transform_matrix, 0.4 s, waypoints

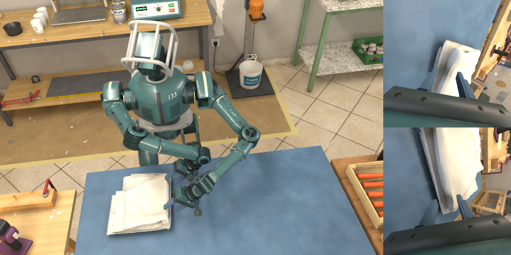R 370 14 67, 1 -73 -68, 1 -68 73, 45. L 520 2 67, 1 -73 -68, 1 -68 73, 45. Base. Camera 1245 93 1289, -70 3 -72, 10 99 -6
right matrix: 1.000 0.008 0.007 0.370 0.010 -0.684 -0.729 0.014 -0.002 0.729 -0.684 0.067; gripper: 0.045
left matrix: 1.000 0.014 0.011 0.520 0.017 -0.684 -0.729 0.002 -0.003 0.729 -0.684 0.067; gripper: 0.045
base: 0.000 0.000 0.000

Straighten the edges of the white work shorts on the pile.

right matrix: 1.000 0.011 0.011 0.370 0.016 -0.749 -0.662 0.025 0.001 0.662 -0.750 0.084; gripper: 0.049
left matrix: 1.000 0.015 0.010 0.520 0.018 -0.752 -0.659 0.013 -0.002 0.659 -0.752 0.083; gripper: 0.049
